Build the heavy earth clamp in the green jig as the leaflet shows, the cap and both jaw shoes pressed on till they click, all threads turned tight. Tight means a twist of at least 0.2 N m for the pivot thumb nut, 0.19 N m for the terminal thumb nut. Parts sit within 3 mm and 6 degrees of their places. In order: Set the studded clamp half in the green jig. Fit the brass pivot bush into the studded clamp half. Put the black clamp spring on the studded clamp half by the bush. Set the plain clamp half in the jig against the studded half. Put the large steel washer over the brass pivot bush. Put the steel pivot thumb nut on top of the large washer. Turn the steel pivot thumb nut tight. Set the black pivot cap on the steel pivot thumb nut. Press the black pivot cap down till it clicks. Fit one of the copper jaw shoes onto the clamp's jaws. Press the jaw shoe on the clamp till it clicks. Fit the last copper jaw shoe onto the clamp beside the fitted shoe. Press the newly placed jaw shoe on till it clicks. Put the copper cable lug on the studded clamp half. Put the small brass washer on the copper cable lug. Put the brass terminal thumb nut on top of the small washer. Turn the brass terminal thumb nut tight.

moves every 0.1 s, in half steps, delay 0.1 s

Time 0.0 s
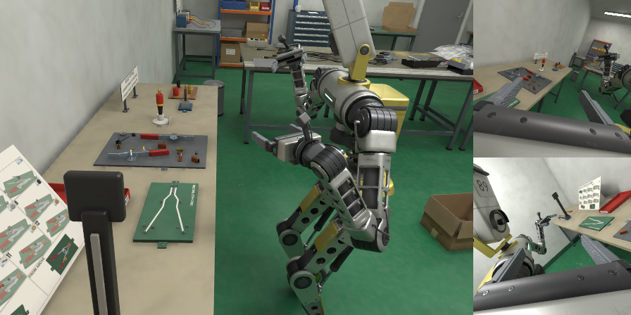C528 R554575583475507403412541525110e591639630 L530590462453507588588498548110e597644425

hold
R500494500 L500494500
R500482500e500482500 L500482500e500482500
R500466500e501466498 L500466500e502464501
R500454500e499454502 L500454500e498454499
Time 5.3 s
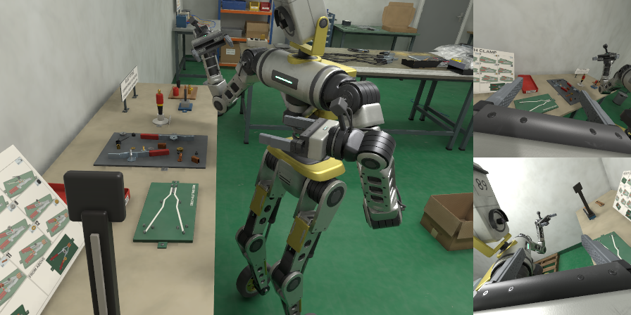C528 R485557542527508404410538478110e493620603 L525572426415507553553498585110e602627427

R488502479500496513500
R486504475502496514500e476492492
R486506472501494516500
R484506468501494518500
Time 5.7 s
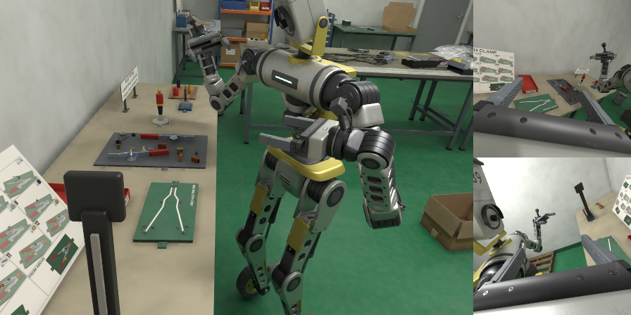C528 R483558537530511405408530475110e489618601 L525572426415507553553498585110e602627427

R482508464503494522500
R483510460505492524500e466482495
R481514456504492525500e466482489
R481518453504492528500e469482491
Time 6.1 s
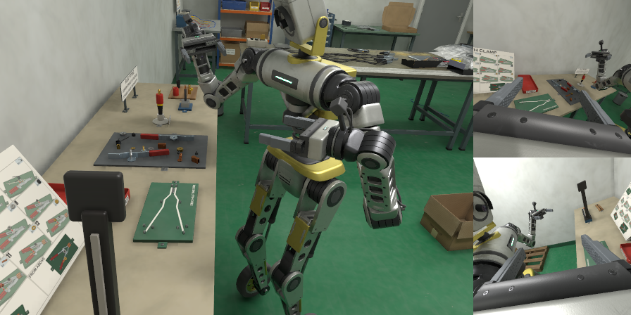C528 R479559530533518407406516470110e484615601 L525572426415507553553498585110e602627427

R482520451506492529500e468478493
R483524450507492530500
R483530450507490533500
R480536450509490537500
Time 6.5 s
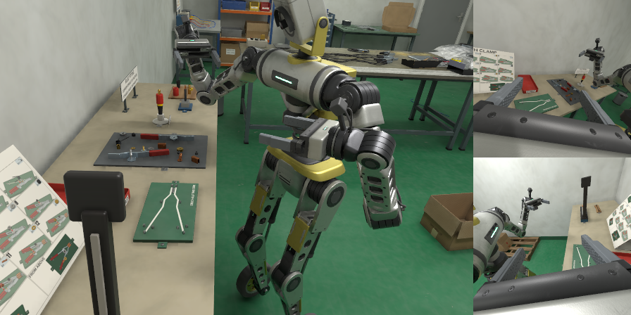C528 R475565518534531411407494463110e474609598 L525572426415507553553498585110e602627427

R479540452511490538500e471466498
R479546454511490538500e474464501
R477552458513488540500e476464499
R473556462513486542500e477462500
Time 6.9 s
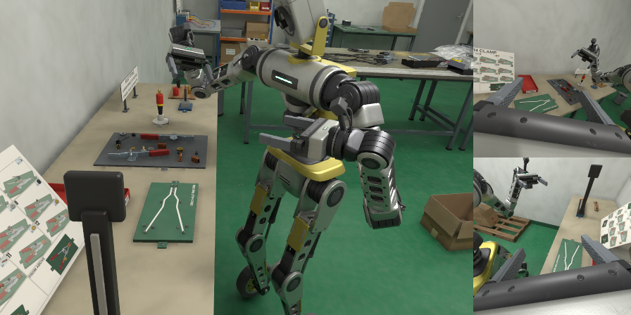C528 R471574507530547417416472454110e468602598 L525572426415507553553498585110e602627427

R470560470515486544500e480462503
R468564479517486543500e482462504
R465568486520486543500e485462506
R462570494520484543500e488462509
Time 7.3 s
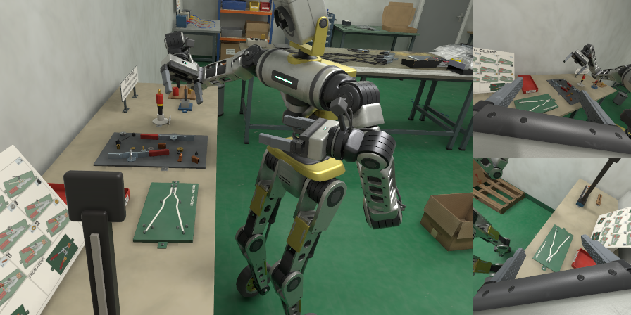C528 R465586501522563426432455442110e465595598 L525572426415507553553498585110e602627427

R459570501520482543500e492464511
R457570510521482541500e493464510
R454568518524480538500e494464511
R452566527525480536500e497468510
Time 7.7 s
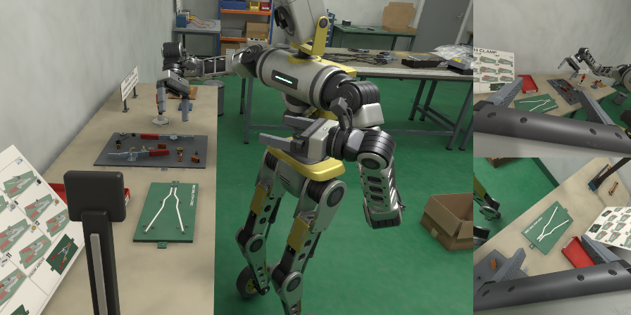C528 R455603502506580441461447425110e463585600 L525572426415507553553498585110e602627427

R453564535523480535500e502470514
R455562539525480534500e502470514
R456558545527480530500e502474511
R457554550527480528500e505476514
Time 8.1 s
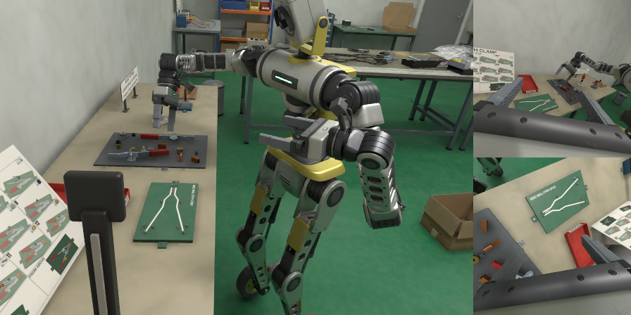C528 R446616508493589455484454413110e463580603 L525572426415507553553498585110e602627427

R459550554525480524500e508478516
R463546555524482521500e508480513
R466542555524482521500e508480513
R470538553524482518500e508484513
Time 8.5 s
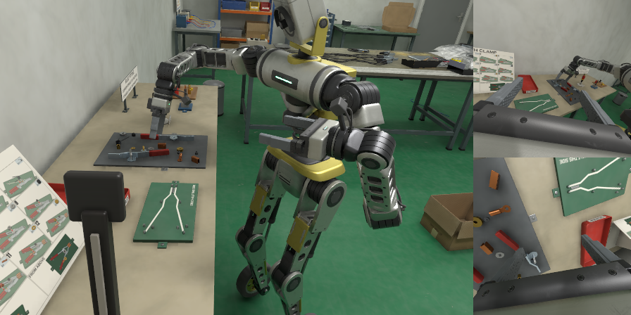C528 R436628521480594472507473404110e465574606 L525572426415507553553498585110e602627427

R473532552522484514500e509488514
R477530550519486512500e510492513
R481526546517486510500e510494513
R484524541517488508500e507492510
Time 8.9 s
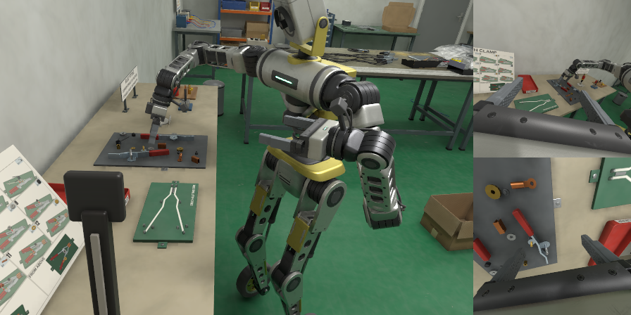C528 R430634531473595483520488403110e466573609 L525572426415507553553498585110e602627427

R487520538515490506500e505492506
R489516532512490507500e505494506
R494512525509492504500e505496506
R496508519508494503500
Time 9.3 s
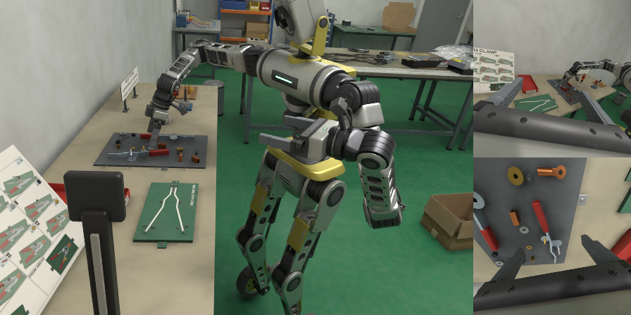C528 R427639540468594492530502405110e468571611 L525572426415507553553498585110e602627427

R496506515
R500504507503498500500
R499502502
hold
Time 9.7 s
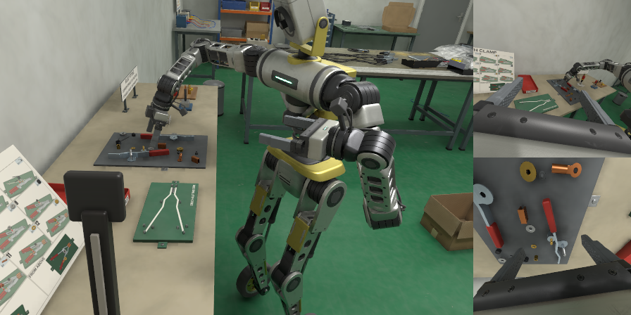C528 R427641542468594494532505405110e469571611 L525572426415507553553498585110e601627427

hold
hold
R496504499500500493460
R487510498503500482460
